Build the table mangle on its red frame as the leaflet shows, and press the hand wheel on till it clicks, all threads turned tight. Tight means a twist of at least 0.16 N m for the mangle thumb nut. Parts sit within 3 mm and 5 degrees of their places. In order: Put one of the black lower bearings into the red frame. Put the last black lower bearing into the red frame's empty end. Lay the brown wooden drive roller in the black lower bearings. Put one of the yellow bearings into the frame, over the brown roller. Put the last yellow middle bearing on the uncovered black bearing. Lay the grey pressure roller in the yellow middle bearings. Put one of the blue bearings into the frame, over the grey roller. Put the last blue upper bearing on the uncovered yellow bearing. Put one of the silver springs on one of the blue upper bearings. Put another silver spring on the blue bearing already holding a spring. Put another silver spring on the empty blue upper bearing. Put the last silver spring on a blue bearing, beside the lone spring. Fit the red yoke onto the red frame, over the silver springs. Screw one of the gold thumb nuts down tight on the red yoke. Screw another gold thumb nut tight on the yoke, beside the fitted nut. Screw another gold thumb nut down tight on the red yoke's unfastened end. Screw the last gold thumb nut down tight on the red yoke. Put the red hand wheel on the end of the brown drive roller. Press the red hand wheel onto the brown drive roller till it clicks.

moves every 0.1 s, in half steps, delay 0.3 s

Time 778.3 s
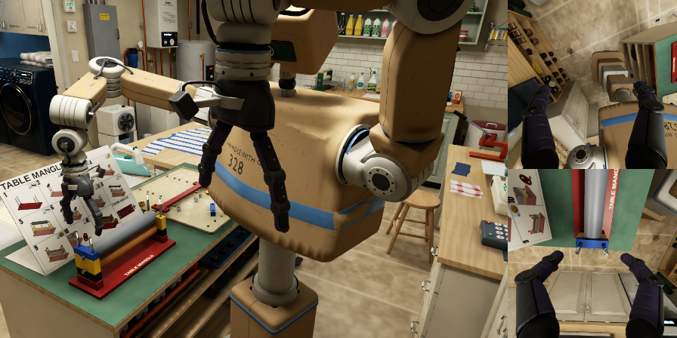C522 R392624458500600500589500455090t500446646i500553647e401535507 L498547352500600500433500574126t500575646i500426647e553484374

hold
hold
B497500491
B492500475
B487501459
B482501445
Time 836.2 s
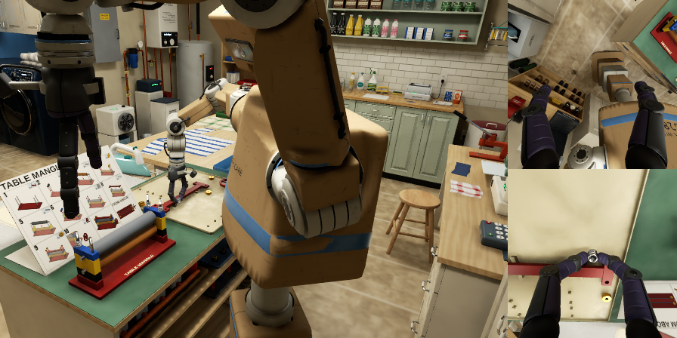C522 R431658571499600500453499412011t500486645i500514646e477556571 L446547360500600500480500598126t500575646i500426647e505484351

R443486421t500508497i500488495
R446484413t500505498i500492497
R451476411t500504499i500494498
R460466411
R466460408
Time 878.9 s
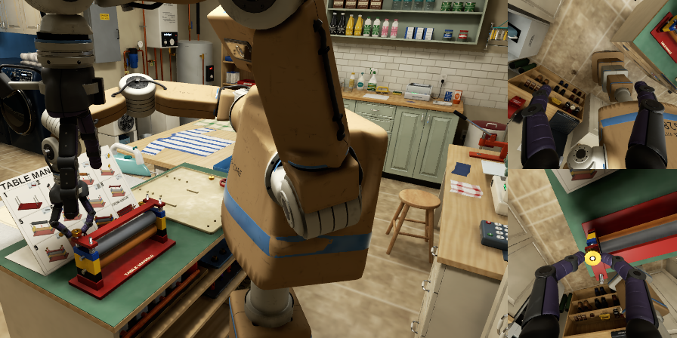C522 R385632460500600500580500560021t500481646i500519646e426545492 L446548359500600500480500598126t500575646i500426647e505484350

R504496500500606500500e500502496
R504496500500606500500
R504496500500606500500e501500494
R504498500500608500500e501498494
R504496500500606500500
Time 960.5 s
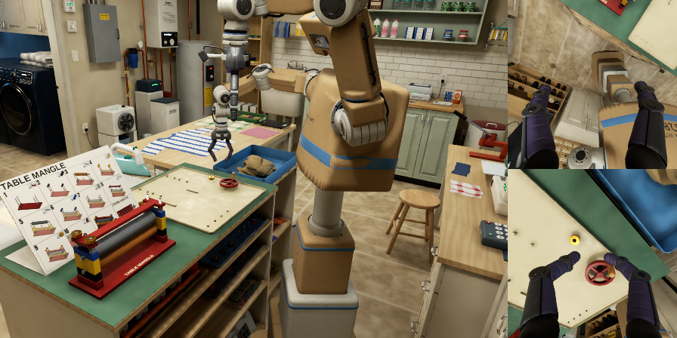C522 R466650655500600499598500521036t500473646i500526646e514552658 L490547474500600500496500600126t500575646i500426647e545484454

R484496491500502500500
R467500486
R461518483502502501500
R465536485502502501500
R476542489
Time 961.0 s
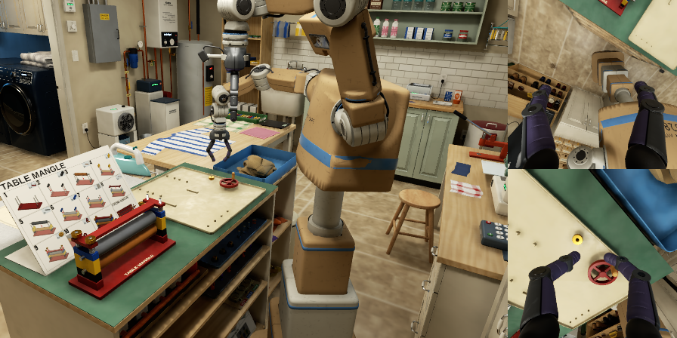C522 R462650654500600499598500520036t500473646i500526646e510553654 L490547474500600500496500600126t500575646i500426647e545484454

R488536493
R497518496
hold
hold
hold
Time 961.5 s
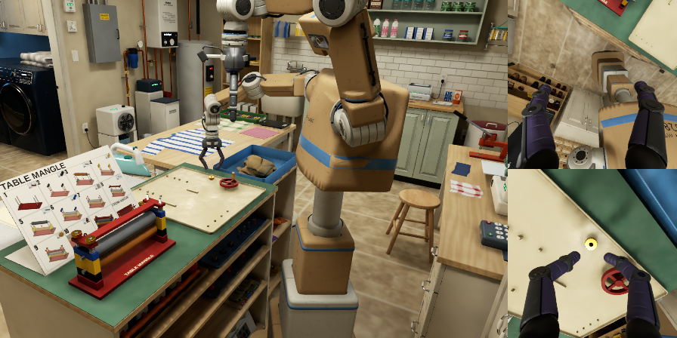C522 R456660652500600500598500519036t500473646i500526646e504560645 L489548474500600500496500600126t500575646i500426647e545484454

hold
hold
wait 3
R501514498
R498532499501500498500
R500540500
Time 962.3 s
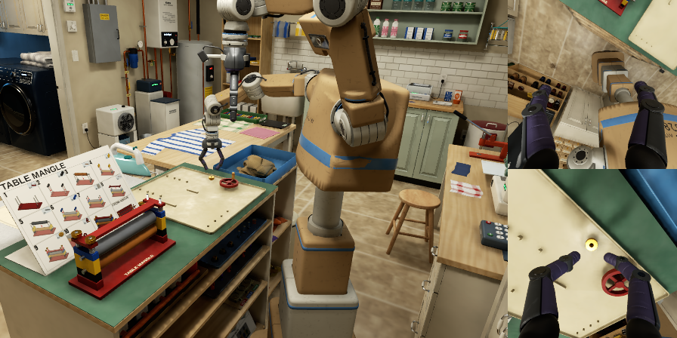C522 R456660652500600500598500519036t500473646i500526646e504561645 L489547474500600500496500600126t500575646i500426647e545484454

R501536498502500501500
R504532497
R505526498
R505516498
hold
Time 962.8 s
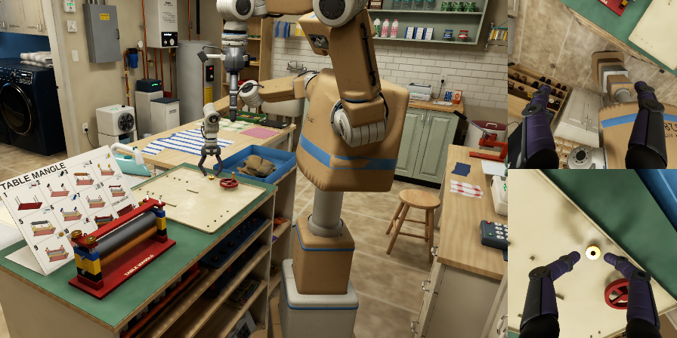C522 R455669652501600500598499519036t500473646i500526646e502568639 L489548474500600500496500600126t500575646i500426647e545484454

hold
hold
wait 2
R505494498
hold
hold
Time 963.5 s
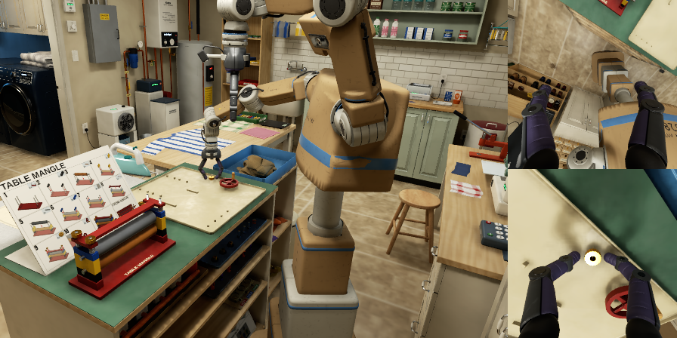C522 R455672652500600500598500519036t500473646i500526646e501572636 L489547474500600500496500600126t500575646i500426647e545484454

hold
R505494496t500511500i500489500
R506494494
Rt500512500i500488500
R506496497t500501499i500497498
Rt500505497i500490495
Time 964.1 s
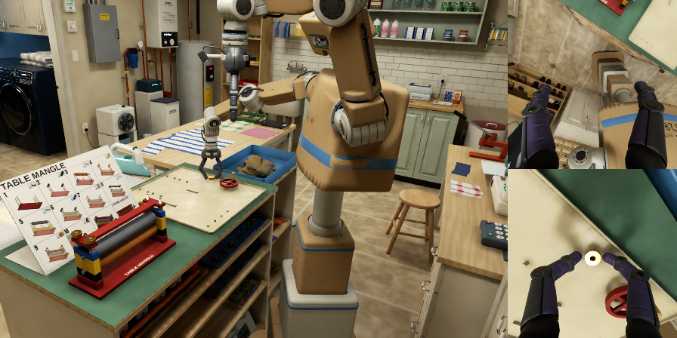C522 R455672652500600500598500519023t500480646i500520647e501572637 L489547474500600500496500600126t500575646i500426647e545484454

Rt500510495i500483492
Rt500512495i500483493
R504490497t500513495i500482494
R504462497
R505430498
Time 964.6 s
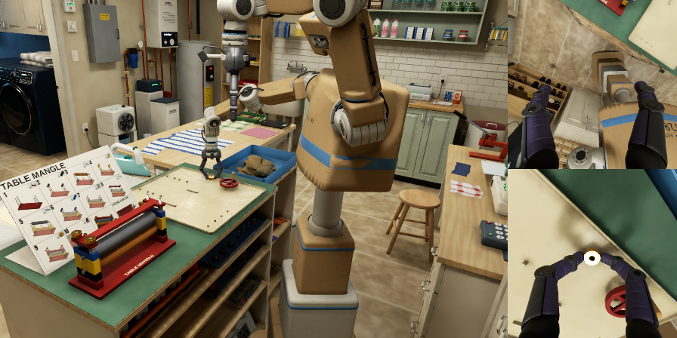C522 R455672652500600500598500519021t500481646i500518646e501572637 L489547474500600500496500600126t500575646i500426647e545484454

R506408497i500482493
R507402495498496499500
R509422489498488499500
R510448483501478498500
R513470477501470498500
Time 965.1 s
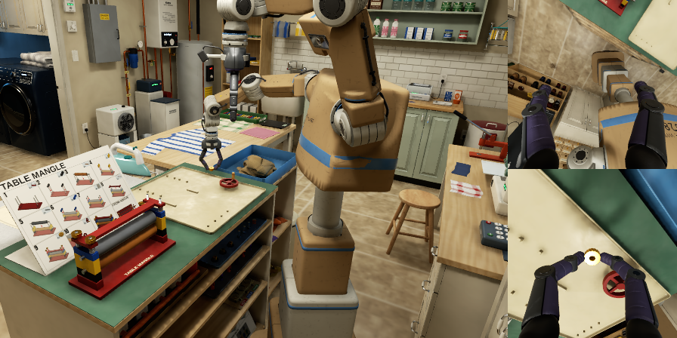C522 R455655652499600500598500520021t500481645i500518646e504558646 L489547474500600500496500600126t500575646i500426647e546484454

R514478476498466499500
R514466476498464499500
R515448474500464500500
R515430474500462500500
R515418474500462500500
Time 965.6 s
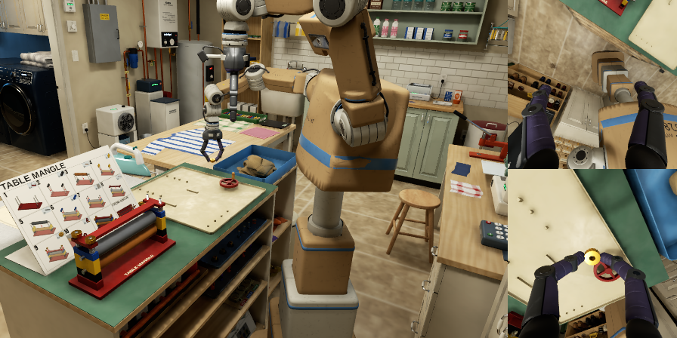C522 R458647647500600500590500543021t500481645i500518646e506552649 L489548474500600500496500600126t500575646i500426647e545484454

R513420473501462498500
R512432475499464497500
R513448473499464497500
R515464474500462500500
R514478476500462500500
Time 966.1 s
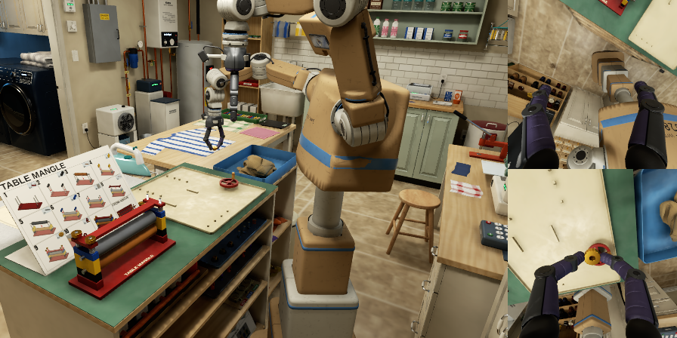C522 R460627640500600500567500574021t500481645i500518646e510538652 L489547474500600500496500600126t500575646i500426647e545484454

R512490475498464499500e493484487
R513496473499464497500e493488487
R513496473500464500500
R513496473500462500500
R512496475500462500500
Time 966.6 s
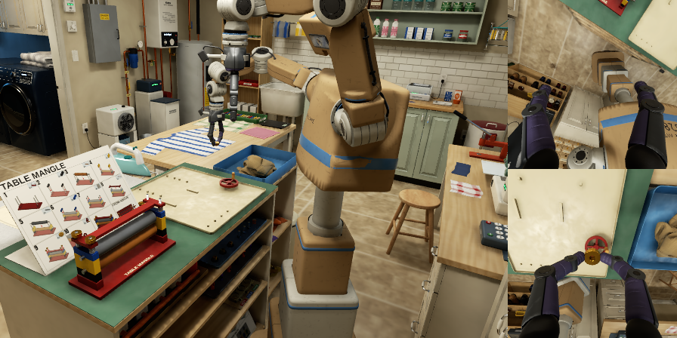C522 R463623634500600500541500591021t500481645i500518646e511534652 L489547474500600500496500600126t500575646i500426647e545484454

R514496476500464500500
R514496476500464500500
R514496476498464499500
R512496475498464499500
R513496473500462500500
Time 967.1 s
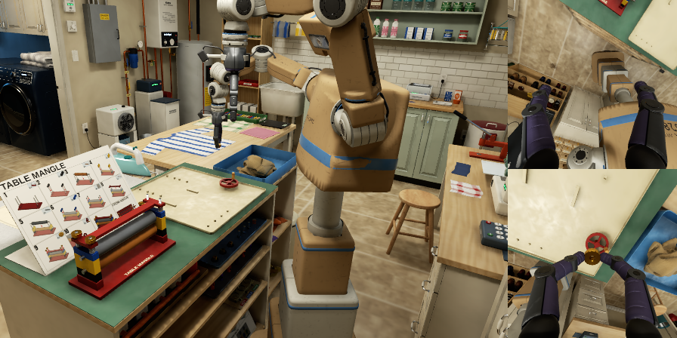C522 R466622628500600500507500600021t500481645i500518646e511533650 L489547474500600500496500600126t500575646i500426647e545484454

R513496473500464500500
R510496478500470500500
R509496484500476500500
R508498490500486500500
R505498496
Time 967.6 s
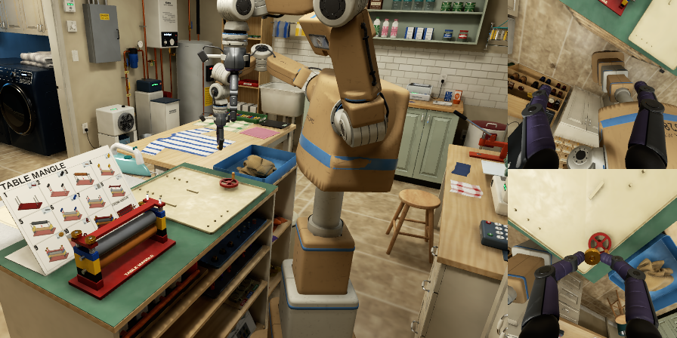C522 R468622621500600500474500596021t500481645i500518646e510531649 L489547474500600500496500600126t500575646i500426647e545484454

hold
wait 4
R501498498
hold
hold
hold
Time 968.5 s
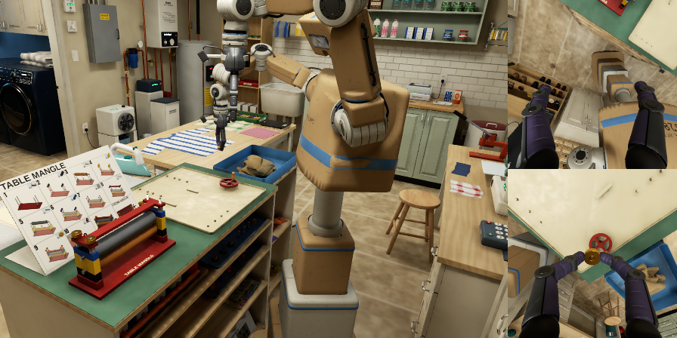C522 R469623620500600500466500594021t500481645i500518646e509531648 L489547474500600500496500600126t500575646i500426647e545484454

B502502505
B506508518
B512516536
B517522550
B519526558
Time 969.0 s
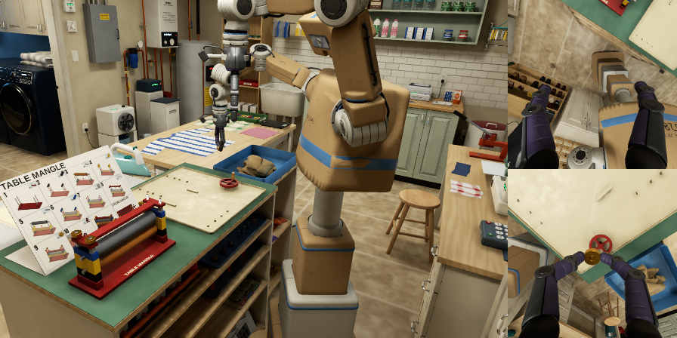C522 R466623617500600500463500593021t500481645i500518646e505531645 L490547471500600500494500600126t500575646i500426647e546484452

B519526558
B517523551
B513517539
R507496508 B507509520
B506505514
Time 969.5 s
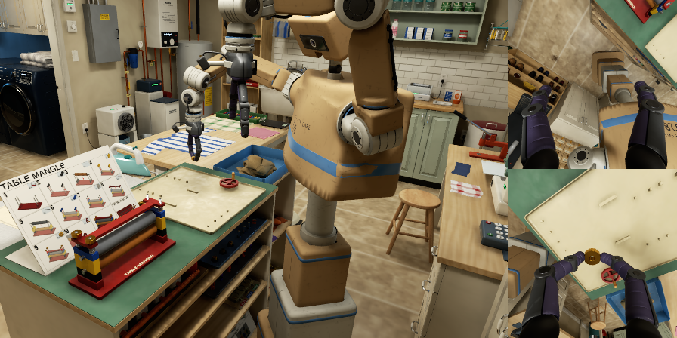C522 R443623579501600500446500584021t500481645i500518646e477531617 L495548441500600500474500597126t500575646i500426647e555484435

B510508524
B517513540
B523517553
B525519559
B524519558
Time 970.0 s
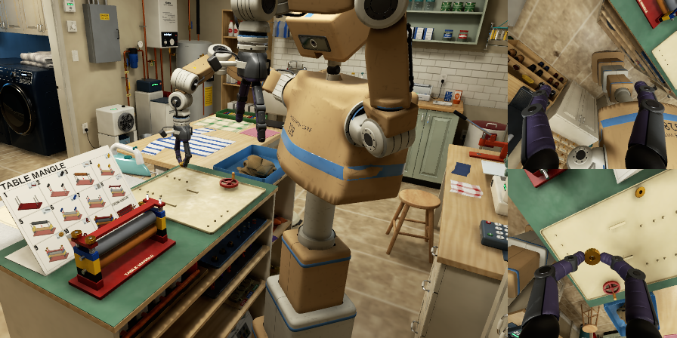C522 R434623563500600499438501578021t500481645i500518646e463531600 L501547431500600499465501594126t500575646i500426647e559484428

B520516548
B514511533
B507505516
hold
hold
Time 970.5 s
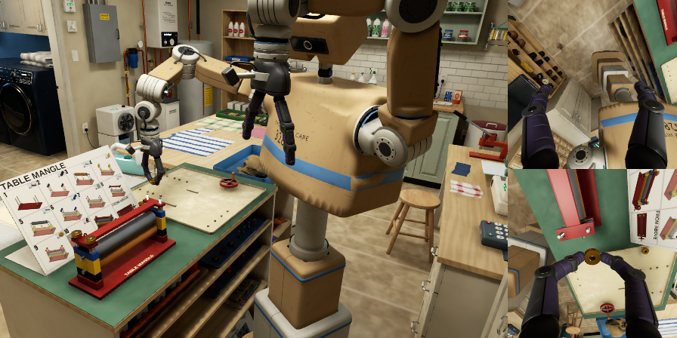C522 R420623525500600501425500566021t500481645i500518646e444531573 L509548406500600500449500586126t500575646i500426647e568484418

hold
hold
hold
hold
hold
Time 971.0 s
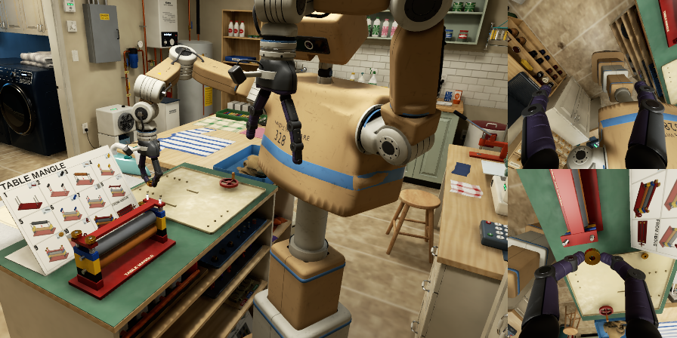C522 R419623523500600500424500565021t500481645i500518646e441531568 L510547406500600500447500585126t500575646i500426647e569484417

hold
hold
R504506500
R507514499
R505510498
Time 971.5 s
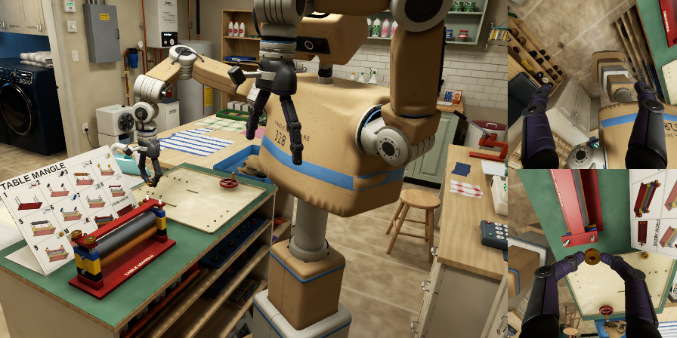C522 R420623523500600500424500565021t500481645i500518646e441531568 L510547406500600500447500585126t500575646i500426647e569484417

hold
hold
hold
hold
hold
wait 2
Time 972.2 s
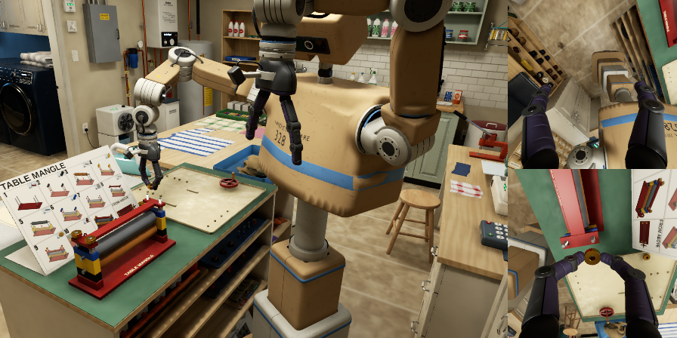C522 R420625523500600500424500565021t500481645i500518646e441532568 L510547406500600500447500585126t500575646i500426647e569484417

hold
R494502490
R486508481499500502500
R487512482
R496512491
R500512496
R503512499
R503514502
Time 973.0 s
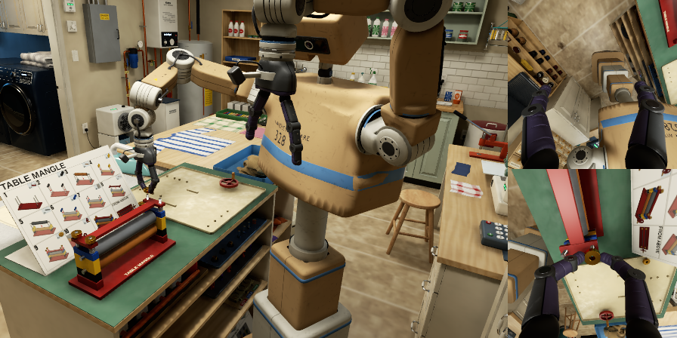C522 R417628520500600500424500565021t500481645i500518646e440534564 L510548406500600500448500585126t500575646i500426647e568484417

R503514502
hold
R503500499
hold
hold
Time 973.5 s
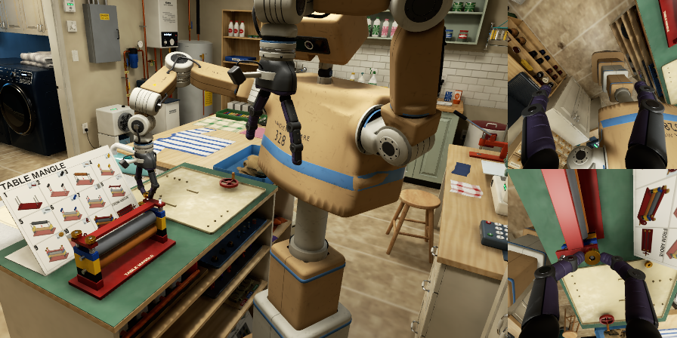C522 R417632520500600500424500565021t500481645i500518646e439536563 L510547406500600500447500585126t500575646i500426647e569484417

R504498500500544500500
R504498500500588500500
R504498500500608500500
R504498500500606500500
R504498500500608500500
R504498500500610500500
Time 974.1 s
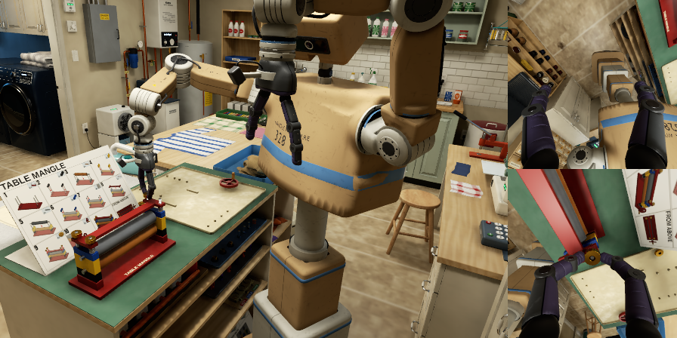C522 R417632520500600500448500585021t500481645i500518646e439538564 L510547406500600500447500585126t500575646i500426647e568484417

R503498499499610502500e498508495
R504498497499610502500
R504498497500606500500e499498493
R503498499498608499500
R504498497500610500500e499498493
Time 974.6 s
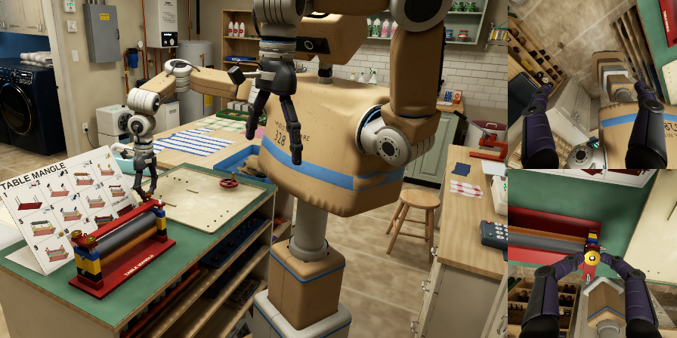C522 R417632520500600500544500590021t500481645i500518646e439541565 L510547406500600500448500585126t500575646i500426647e569484417

R504498497500610500500
R504498497500606500500e499502497
R503498499497606501500e500496496
R503498499499606502500
R503498499500608500500e499500493
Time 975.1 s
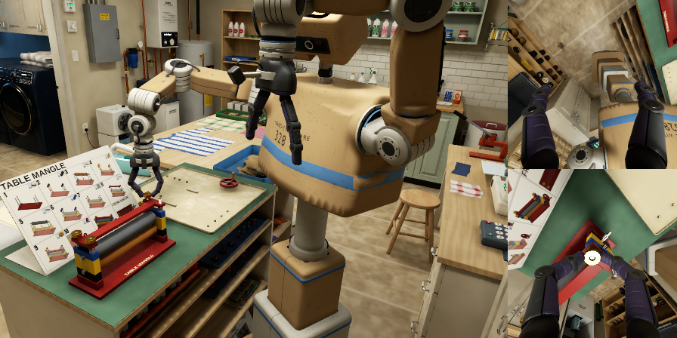C522 R417632520500600500599500510021t500481645i500518646e438542565 L510547406500600500447500585126t500575646i500426647e568484417

R503498499498610499500
R503496499498610499500e499504493
R503498499500608500500e500496488
R503498499500608500500
R503496499499608502500e499504497
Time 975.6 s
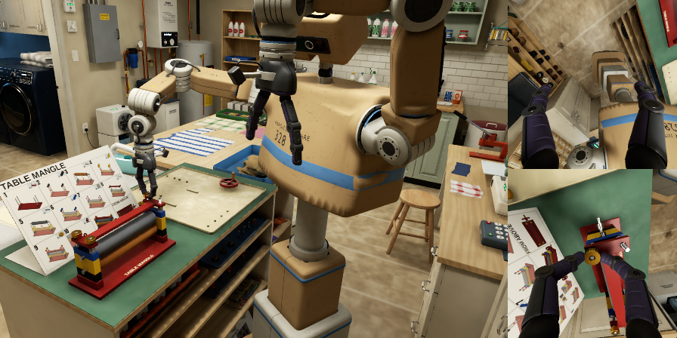C522 R417632520500600500563500422021t500481645i500518646e439542565 L510548406500600500448500585126t500575646i500426647e568484417

R503498499500608500500e500496496
R503498499500606500500
R503496499498608499500e499500493
R503496499497606501500
R503498499499600502500e499504497
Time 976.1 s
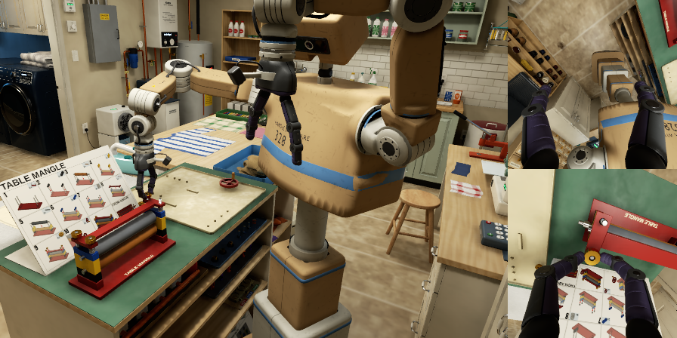C522 R417632520500600500469500405021t500481645i500518646e439541564 L510548406500600500448500585126t500575646i500426647e568484417

R503498499500564500500
R503496499500524500500
hold
hold
R504498500500496500500t500509497i500486495
